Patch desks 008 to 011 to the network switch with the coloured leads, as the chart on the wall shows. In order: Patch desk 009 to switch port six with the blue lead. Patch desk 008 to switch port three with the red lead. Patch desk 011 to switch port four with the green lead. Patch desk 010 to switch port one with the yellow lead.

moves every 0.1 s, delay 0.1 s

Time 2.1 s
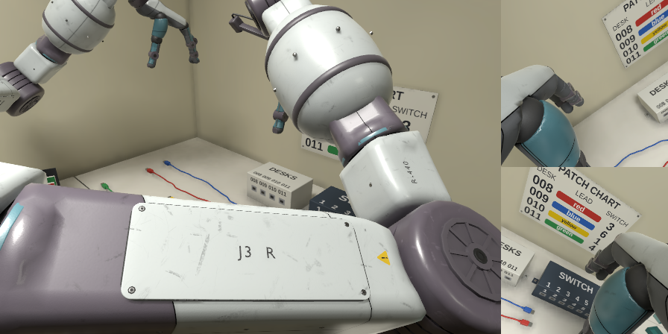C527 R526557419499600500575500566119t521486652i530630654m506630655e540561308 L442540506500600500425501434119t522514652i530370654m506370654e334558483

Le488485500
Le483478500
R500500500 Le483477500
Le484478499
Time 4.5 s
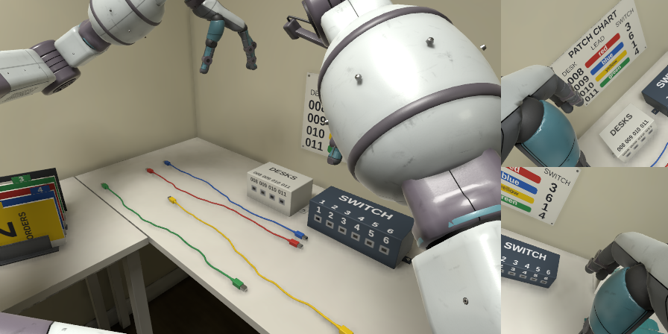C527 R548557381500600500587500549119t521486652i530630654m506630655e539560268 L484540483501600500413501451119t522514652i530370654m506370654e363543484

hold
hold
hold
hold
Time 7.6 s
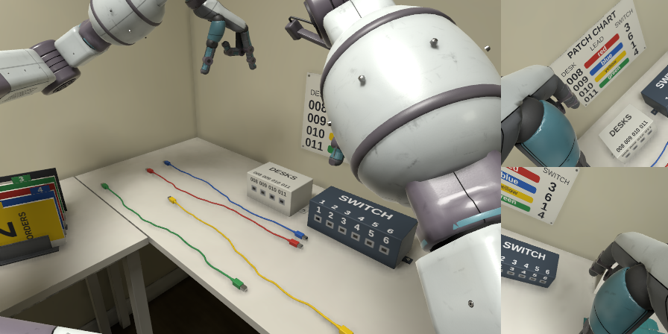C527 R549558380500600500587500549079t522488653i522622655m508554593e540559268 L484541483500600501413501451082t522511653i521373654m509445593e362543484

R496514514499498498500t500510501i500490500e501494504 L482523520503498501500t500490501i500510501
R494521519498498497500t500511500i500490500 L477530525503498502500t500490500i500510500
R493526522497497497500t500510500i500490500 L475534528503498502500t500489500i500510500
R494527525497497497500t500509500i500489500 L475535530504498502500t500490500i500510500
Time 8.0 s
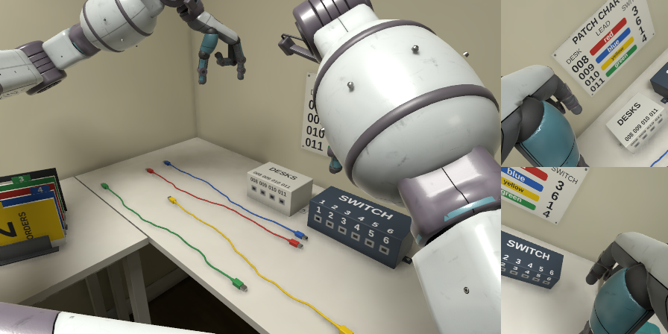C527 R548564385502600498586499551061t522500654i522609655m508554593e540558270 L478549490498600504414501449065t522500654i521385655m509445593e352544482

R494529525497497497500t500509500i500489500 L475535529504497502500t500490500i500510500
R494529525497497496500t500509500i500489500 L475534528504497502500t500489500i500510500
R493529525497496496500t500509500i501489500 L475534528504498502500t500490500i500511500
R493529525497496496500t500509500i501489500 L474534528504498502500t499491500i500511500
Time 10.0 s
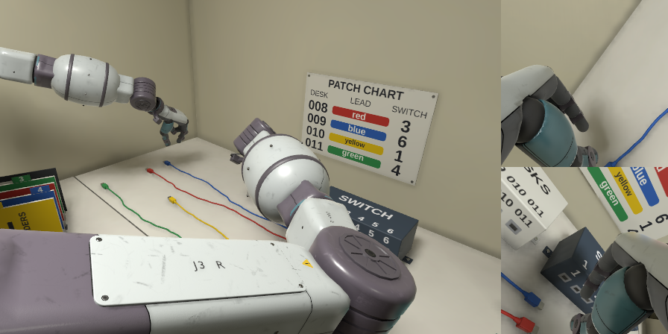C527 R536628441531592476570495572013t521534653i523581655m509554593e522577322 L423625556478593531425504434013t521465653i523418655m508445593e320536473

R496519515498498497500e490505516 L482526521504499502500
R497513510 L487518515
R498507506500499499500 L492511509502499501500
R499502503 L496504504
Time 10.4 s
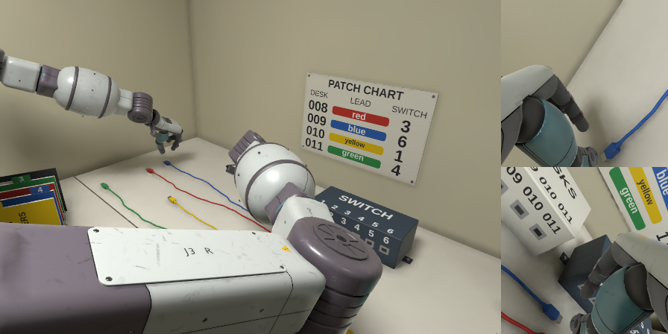C527 R535636447534590474568495573013t521534653i523581655m509554593e519578328 L416636565476591534425505434014t521466653i523418655m508445593e321539474

L499502500
hold
R500500500
R500501500
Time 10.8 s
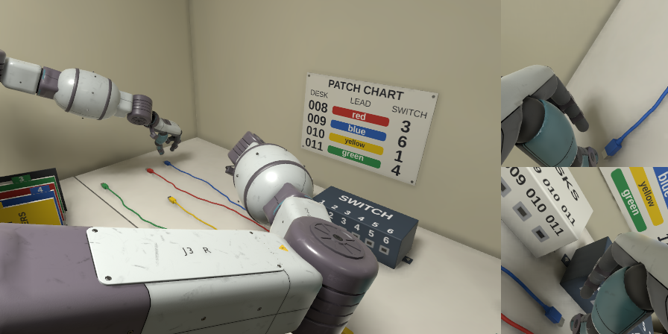C527 R534636447535590475567495574013t521534653i523581655m509554593e519579328 L416636565475590535426505433014t521466653i523418655m508445593e322540474

R501505500 L500504499
R502510500 L500509498
R502518500 L499515497
R502523500 L499519498
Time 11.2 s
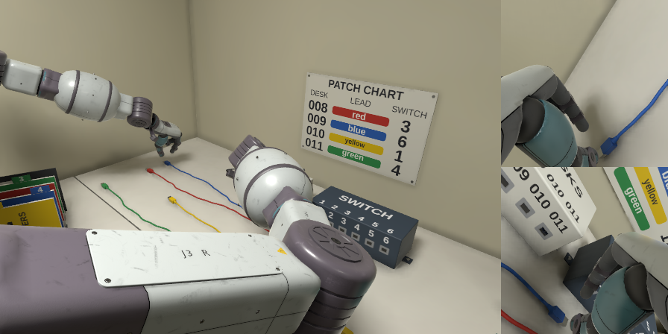C527 R535640447535590475567495574013t521534653i523581655m509554593e518581328 L416640564475590535426505433014t521466653i523418655m508445593e322541474

R502525500 L499520499
R501522500e496507500 L499518499
R501516500 L499514499
R500512500 L500510499
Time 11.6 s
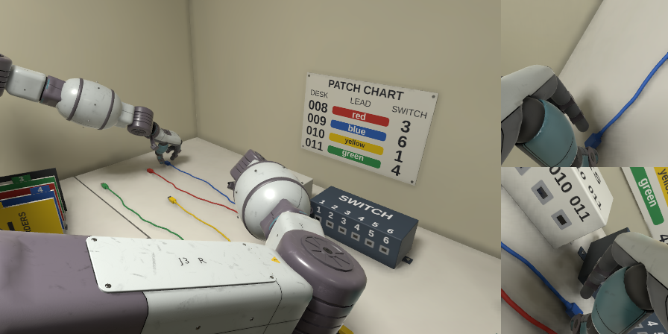C527 R536650447535590475567495574013t521534653i523581655m509554593e516584328 L415647564475590535426505433014t521466653i523418655m508445593e324544474

R500508500 L500506500
R501506499 L500504500
hold
Rt503499500
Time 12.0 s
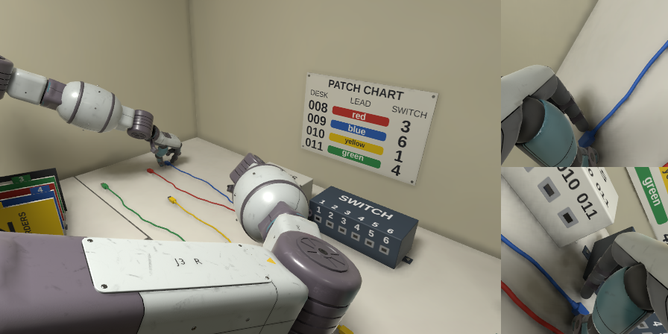C527 R535651447534590475567495574012t519535653i523581655m509554593e515585329 L415649564475590535426505433013t520465653i523418655m508445593e324545474

Lt501501500
Rt504499501
Rt503500501i500499500 Lt501498500i500502500
R501504498t502504501i500495500 Lt501496500i500506500
R500503497t502504500 L501502501
Rt502505500i500495500 Lt501495500i500506500
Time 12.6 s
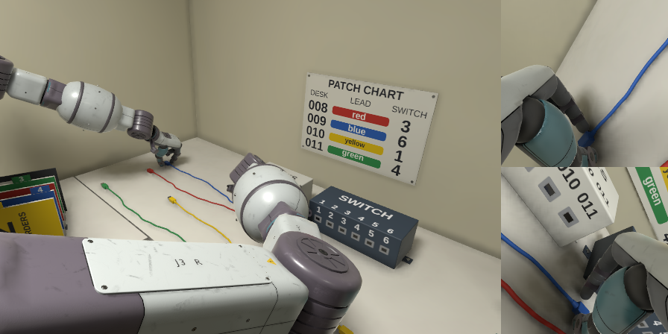C527 R535651447534590475567495574008t519538653i523578655m509554593e515585328 L415649564475590535426505433009t520464653i523423655m508446593e324545474

Rt502505500i501495500 Li501506500
Ri501495500 Lt502495500i501506500
Rt502505500i501495500 Lt501495500i501507499
Rt502501500i500497500 Lt501500500i501505499
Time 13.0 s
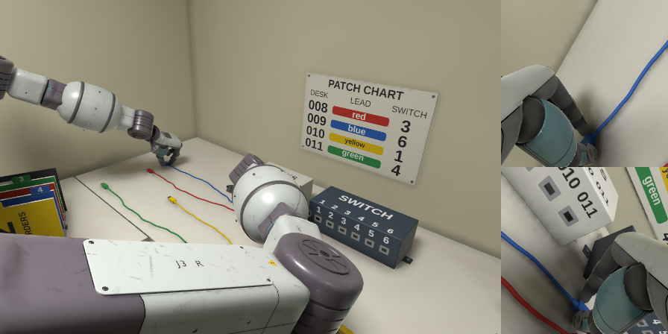C527 R535650447534590475567495574003t519540654i524573655m509554593e515585328 L415649564475590535426505433003t520460653i524427656m508446593e324545474

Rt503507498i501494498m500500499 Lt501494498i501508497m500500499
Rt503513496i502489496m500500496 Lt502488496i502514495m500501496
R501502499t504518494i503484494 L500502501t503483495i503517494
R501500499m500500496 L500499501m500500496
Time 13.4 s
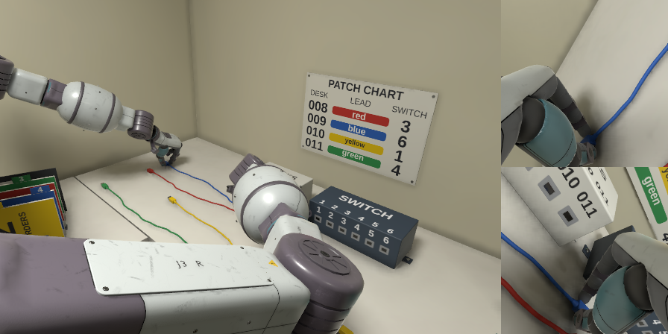C527 R535651447535590475567495574000t520542653i524572655m509554590e515585328 L415649564475590535426506433001t520459653i524429655m508446590e324545474

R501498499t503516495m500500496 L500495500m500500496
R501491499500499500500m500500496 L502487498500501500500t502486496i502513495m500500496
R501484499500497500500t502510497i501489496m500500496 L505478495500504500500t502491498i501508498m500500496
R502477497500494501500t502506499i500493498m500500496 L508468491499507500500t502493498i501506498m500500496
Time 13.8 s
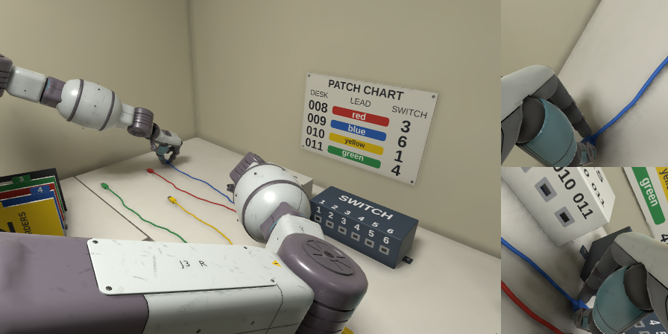C527 R536647447535590476566494575000t520543653i525572655m509554585e517584326 L416644563476590535424505435001t520459653i524429655m508446585e323542474

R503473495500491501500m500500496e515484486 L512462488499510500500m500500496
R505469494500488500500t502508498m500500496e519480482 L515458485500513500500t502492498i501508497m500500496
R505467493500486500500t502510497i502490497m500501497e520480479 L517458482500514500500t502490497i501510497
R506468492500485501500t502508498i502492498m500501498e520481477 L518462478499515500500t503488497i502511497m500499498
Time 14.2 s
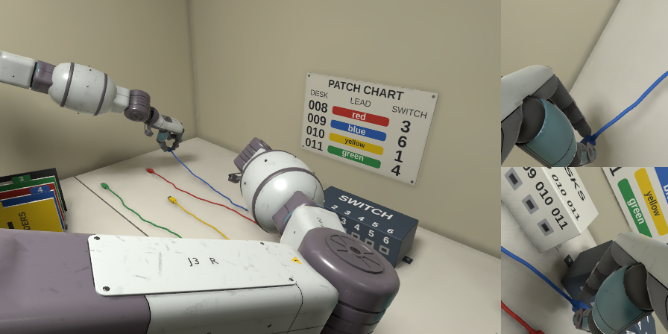C527 R537636445538590481555494584001t520542653i524572655m509555580e522578321 L421629558481590539415505447002t520459653i524429655m508446581e319535472

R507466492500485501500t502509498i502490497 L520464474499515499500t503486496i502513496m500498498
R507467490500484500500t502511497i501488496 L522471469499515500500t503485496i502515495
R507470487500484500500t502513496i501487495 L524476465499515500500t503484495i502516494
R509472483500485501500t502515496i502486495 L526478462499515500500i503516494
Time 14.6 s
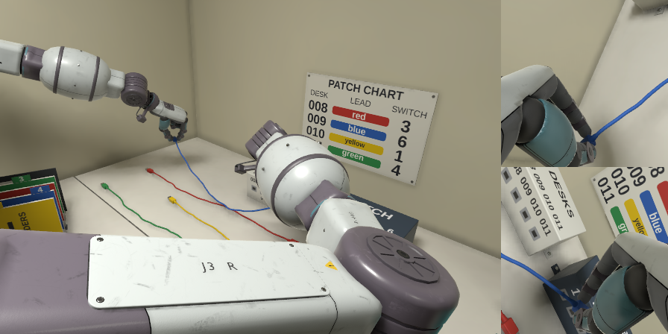C527 R540620441542590492531494595001t520542653i524572655m509556579e532568308 L432614544491590542405505470002t520459653i524429655m508444578e314527470

R510474479499485501500t503516495i503485494e517479466 L526479461499515500500e495497497
R510475476500484501500e516479462 L526480460499515500500
R510476474500484501500t503516495e514481460 L526481460499515499500
R511477472500484501500e512482460 L526483460499515500500
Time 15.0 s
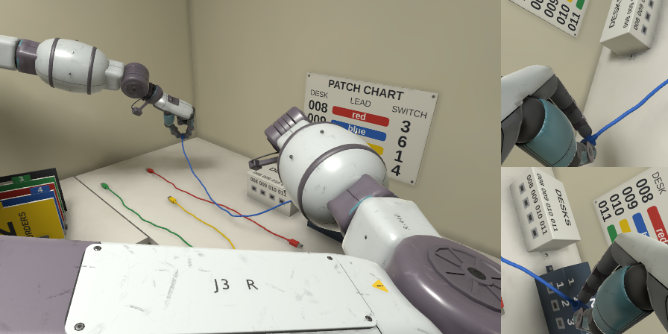C527 R544609431543590501509494599001t520542653i525572654m509556579e538560292 L443605527501590543401505491002t520459653i525430655m508444578e312525469

R511479472499484501500e510482461 L527485460499516500500
R513482472499484501500e508483462 L529489461499516500500
R514487472500485501500e506485462 L530494462499515500500
R517495472500485501500 L532502462499515500500
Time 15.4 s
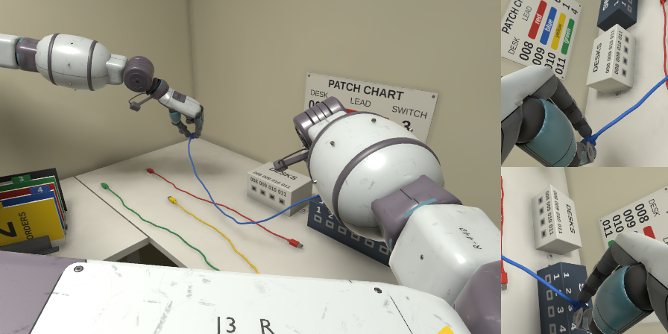C527 R548601419542590511485495599001t520542653i525572654m509556579e541553275 L454600510510590542401505514002t520459653i525430655m508444578e315528471

R520501472500484501500 L533505462499515500500t504485496i502514495
R522506472499484501500 L533508462499515500500t503490497i501509497
R523510473499484501500 L534508463499515500500t503493498i501506498
R524514478500484501500 L534508464499515500500i500506498
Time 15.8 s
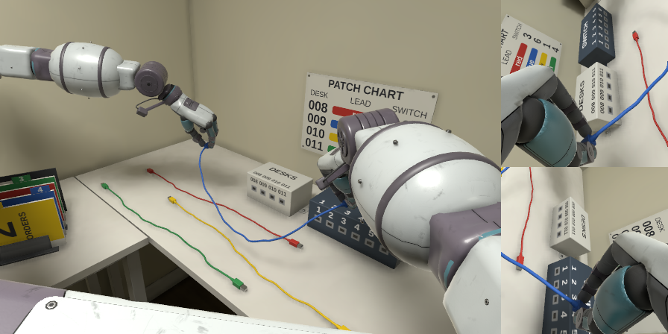C527 R556602408538590520462495593001t520542653i525572654m509556579e541551262 L469602493519591538407505535003t521459653i525429655m508444578e323538475

R524517484500484501500 L534510466500515500500
R524521492499484501500 L534514473500515500500
R524522500499484500500 L535519481499515499500
R524525506500484500500 L536526491499515499500t501492498i501508498
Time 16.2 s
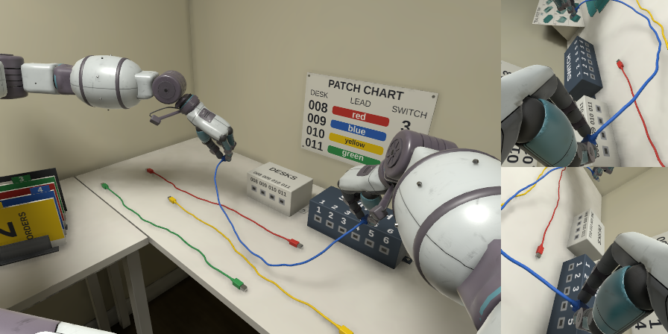C527 R566610404531591529442495581001t520542653i525572654m509556579e540557261 L483608480527591533417505555003t522459653i524429655m508444578e336551478

R523525509500485500500 L536530498500515500500t501490498i501510497e540532505
R520523508499487500500 L534529501500513500500t501488497i502512496e538528503
R517518507499489499500 L529524501500511499500t502487496i502513495
R511511504500493499500 L520518500500508500500t502485496i502515495
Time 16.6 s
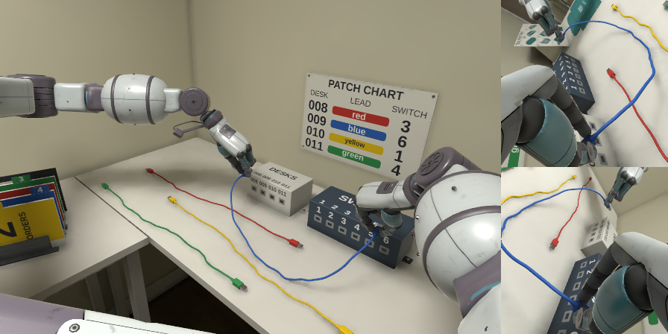C527 R575620407525591534427494568001t520543653i525572654m509556579e539564272 L498620480533591526429506571002t521459653i524429655m508444578e352564479

R505508502500496500500t503514496i501486496 L511511500500505500500t503483495i503516495
R502504500t503513496i501488496 L505504500t502486496i502513496
Rt503507498i501493498m500500499 L501501500t501492498i501509497
R500500500i501493498 Lt502493498i501507497
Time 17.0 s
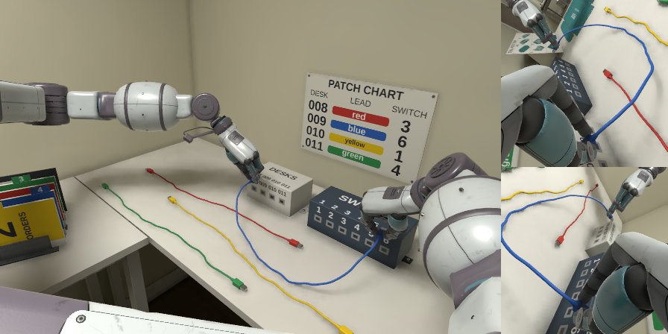C527 R576622408523591535424494565001t520542653i524572655m509556579e538566275 L502623479534591524433506574002t521459653i524429655m508444578e357567478

Rt502507498
Li501507498
Lt501493498
R500502500 L500502500
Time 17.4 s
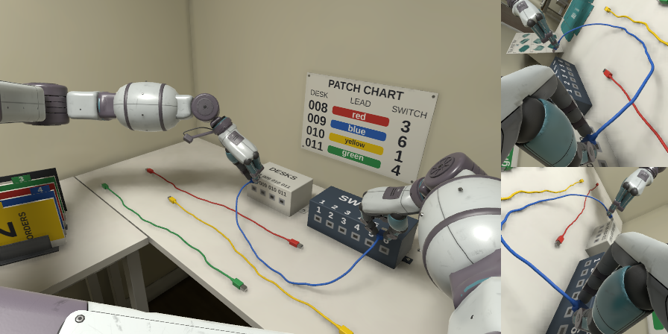C527 R576622408524591535424494565002t521542653i524572655m509556578e538566275 L501623480534591525433505574003t522459653i524428655m508444578e356567478

R501506500 L500506501
R501514501500502501500e498504501 L500513501500499501500
R502522501501504502500e497508501 L500520502500499502500
R502527502501505503500e496513501 L500524502501498502500
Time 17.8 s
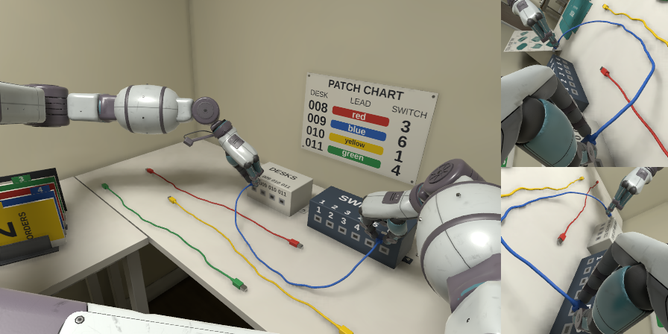C527 R577627408523591535426493567002t521542653i524572655m509556578e537568276 L501628480533591525432505573003t521459653i524428655m508444578e357569478

R502530502501505503500e495516503 L501526502500498502500
R503526503501504502500 L502523503
R505518504 L503517505500499500500
R504514504500501501500 L503513504
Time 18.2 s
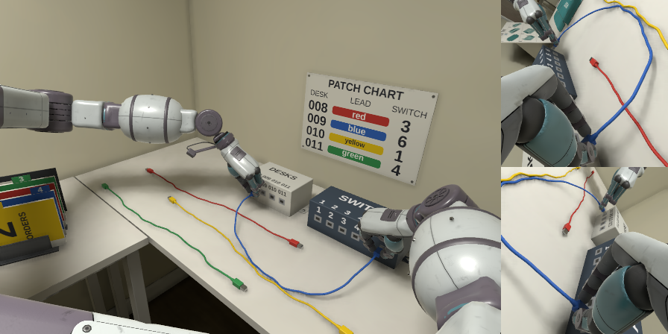C527 R578638409522591535430490571002t521542653i524572655m509556578e535574278 L502638482531592526430503572003t521459653i524428655m508444578e359572477

R502509504 L503508503
R501504502 L502503502
R501502500t500507498 L500501501
hold
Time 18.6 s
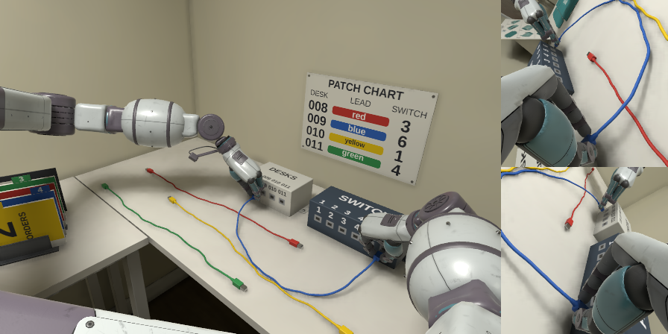C527 R579641410522591535431489571002t520542653i524572655m509556578e534575280 L503640483531592526430503571003t521459653i524428655m508444578e361574477

hold
hold
L501500501501500501500
R501500501501501500500 L502500501501501501500
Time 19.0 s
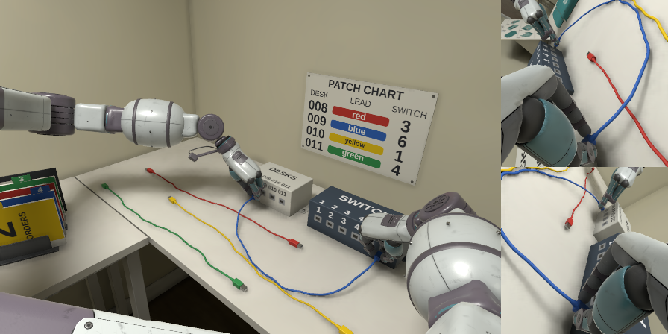C527 R579641410522591535431489571002t520542653i524572655m509556578e534575280 L503640483530592526430503571003t521459653i524428655m508444578e361574477

R503500502 L503499501
R503500503 L503499502500501500500
R503499504 L504499504
R503500504 L504500505
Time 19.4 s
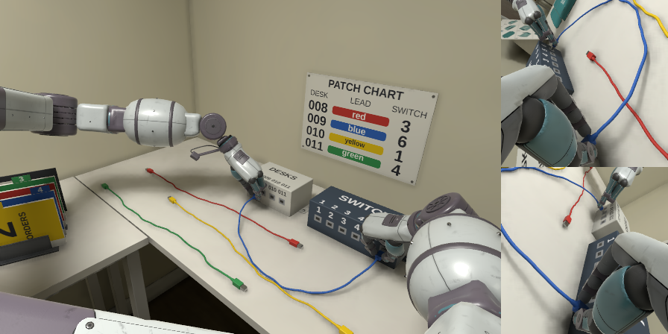C527 R580641411522591535431489572002t520542653i524572655m509556578e534575281 L504639484530592526431502572003t521459653i524428655m508444578e363574476

R503501504 L504500504
R503500503t501508498i502492497 L503500503
Rt501510498i502490497 Lt500491497i502509497
Rt500511497i501489496 Lt500489497i502511496
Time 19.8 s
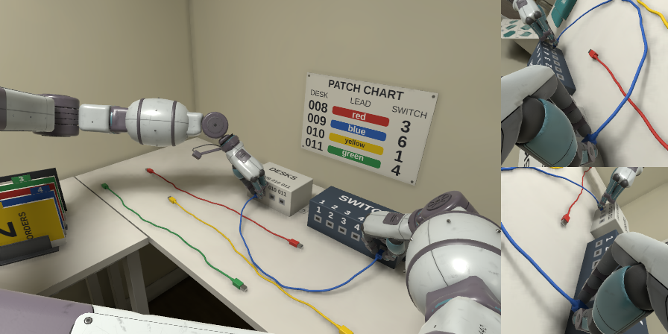C527 R581640412522591535431489572002t521542653i525572655m509556578e534575283 L505639484530592526431502573003t522459653i524428655m508444578e364575476

Rt500513496i501487496 Lt500488497i502513496
Rt500515496i502486495 Lt500486496i502514496
R502501502t501516495i503484494 Lt500484495i502516495
R503502503 L502502503
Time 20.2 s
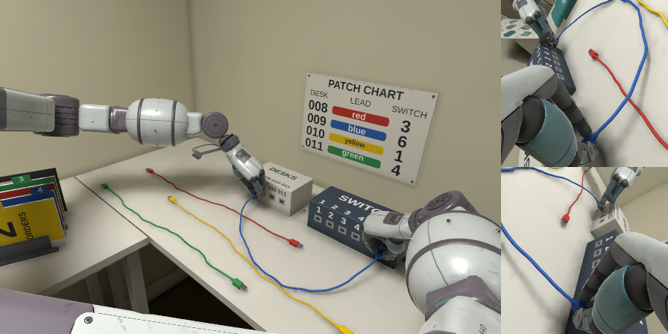C527 R581641412522591535431489572001t520542653i525571655m509556578e534575283 L505639485530592526431502572002t522459653i525429655m508444578e364575476

R504502505 L504502504
R504502506 L504502505t500484495i503516494
R505502506 L504502505
hold
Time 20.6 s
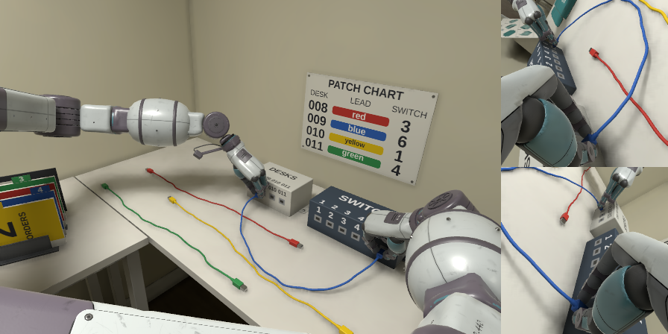C527 R582641413522591535431489572001t521542653i525571654m509556578e534575285 L506639485530592526431502573002t522459653i525430655m508444578e365575476

hold
R503503504 L503503503
hold
Rt499512496i501489496 Lt499488496i501512496
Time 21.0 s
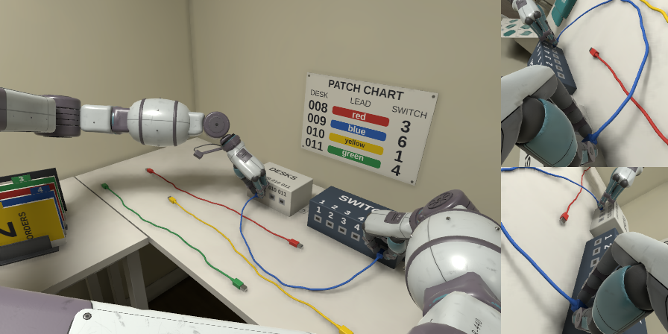C527 R582641413522591535431489572001t521542653i525571654m509556578e534575285 L506639485530592526431502573002t522459653i525430655m508444578e365575476

R502502503t500504499i501496499 L502502503t500496499i501504499
Rt500499500i500501500 L501501502t500501500i500499500
R501501501 L501500502
R500500500t500499500 L500500500
R499499499i500501500 Lt500501500i500500499
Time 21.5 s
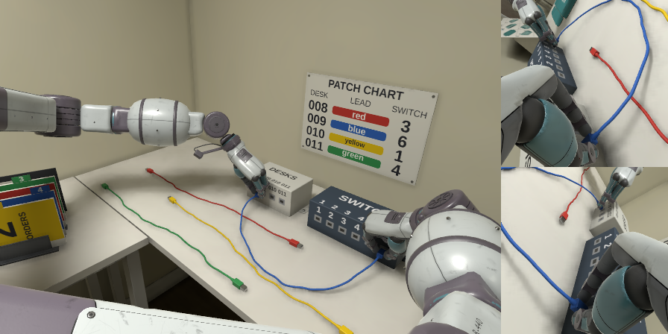C527 R582641413522591535431489572004t521540653i525573655m509556578e534575284 L506639486530592526431502572005t523461653i525427655m508444578e365575476

R498499498t500498500i500502500 L497500498t500503500i500497500
R495501494500499499500t500498500i500503500e502498491 L493502496499499498500t500504500i500496500
R491504490500498497500e503498485 L490503495498498495500t500503500i500497500
R491504490500498497500i499502500m500499504 L491504495498497495500t499500500i499497500m500501505
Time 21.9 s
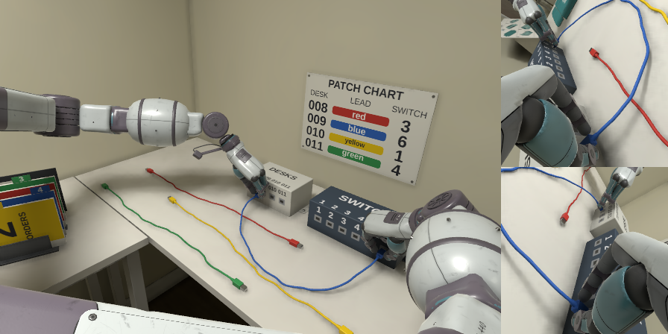C527 R581641411523591535431490571007t521538653i525575655m509556578e535575281 L504640485532591526430504572010t522464653i525424655m508444578e361575476

R493503493m500499507 L493503496499498497500t499498500m500501507
R497503496500499500500i499501500m500500507 Lm500501510
Ri499501500m500500505 Lm500500505
Lt500499500m500499504
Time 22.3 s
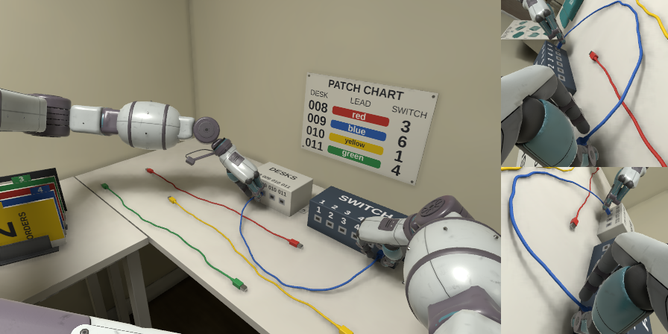C527 R578642409524590536429491570008t521538653i524577655m509555585e534576278 L502641483535590525429508570009t521463653i524422655m509445587e358575476

Rm500500503 Lm500500503
Rt500502500i500499500m500500507 Lt500499500i500503500m500501505
Rt500505500i500496500m500500506 Lt500496500i500506500
Rt500505500 Lt500496500m500500502
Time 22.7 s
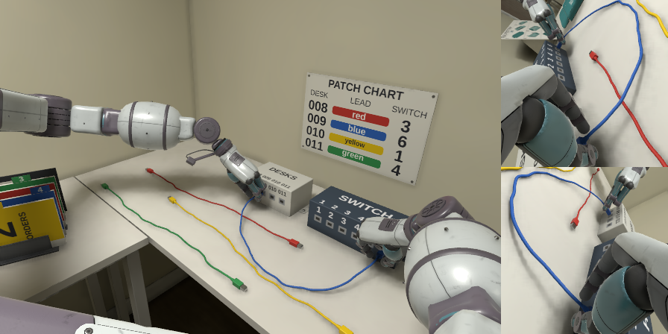C527 R578642409524590536429491570007t521539653i523577655m509554591e534576278 L502641483535590525429508570007t522462653i524423655m509446592e358575476

Rt500505500i500496500 Lt500496500i501506500
Rt500505500i500496500 Lt500496500i501506500
Rt500505500i500496500 Lt500496500i501507500
Rt500505500i501495500 Lt499496500i500503499
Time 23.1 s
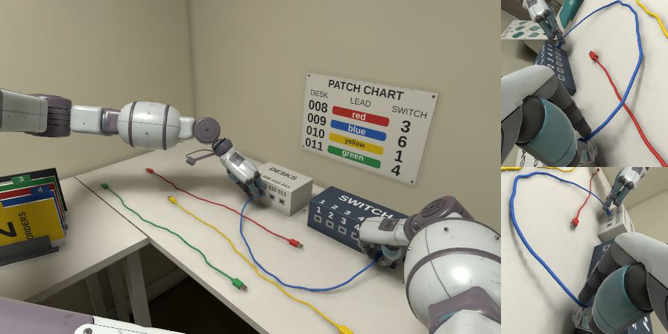C527 R578642409524590536429491570000t521545653i524572655m509554593e534576278 L502641483535590525429508570000t522456653i525430656m509446593e358575476

Rt500502500i501495500 Lt500496500i500501499
Rt500503499i500497499 Lt500498499i501506498
Rt501509497i501491497m500500498 Lt501493497i502512497m500500497
Rt501515495i502487495m500499496 Lt501489496i503516495m500501496
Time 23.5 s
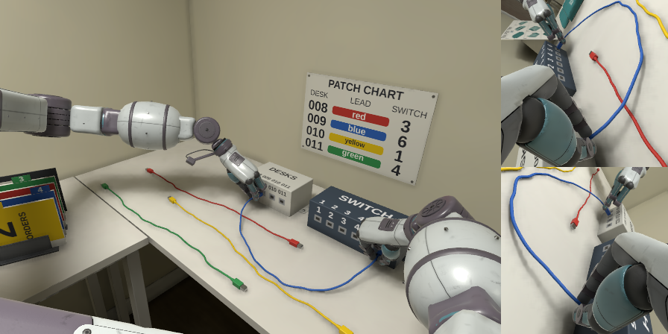C527 R578642409524590536429491570000t521546654i524570655m509554593e534576278 L502641483535590525429508570000t522455653i525432655m509446593e358575476

Rt501515495i502486495 Lt501488496i503515495m500500496
Rm500500496 Lm500500496
R501499502m500500496 L502499502m500500496
R503498505m500500496 L504498503m500500496
